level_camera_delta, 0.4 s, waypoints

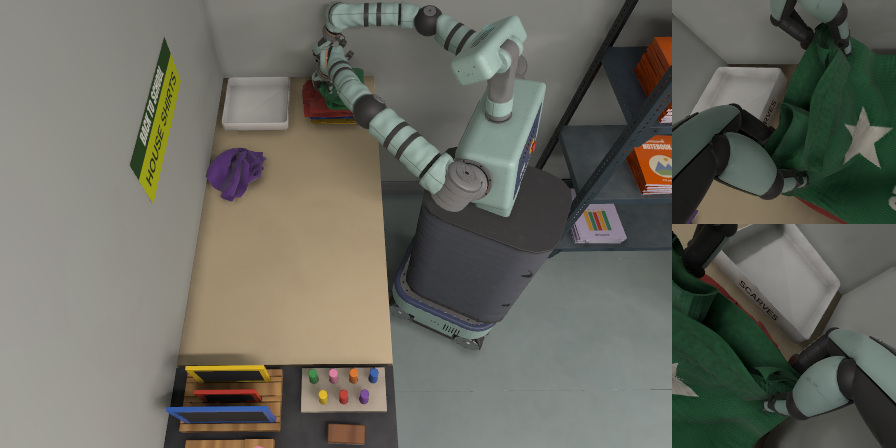R -48 1196 1385, 28 96 0, -96 28 5, 3, tips 11 29 106, 19 42 106, 3 45 107. L -49 1196 1255, 27 96 0, 81 -23 -54, 5, tips 14 -27 105, 18 -45 106, 3 -44 105. Base. Camera 2129, -1 86 52, 100 1 0

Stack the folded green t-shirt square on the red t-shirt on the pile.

R483531501500500500497t505531486i497483491m501489494 L484531501500500500495t502471488i498517492m501509495 B500500500
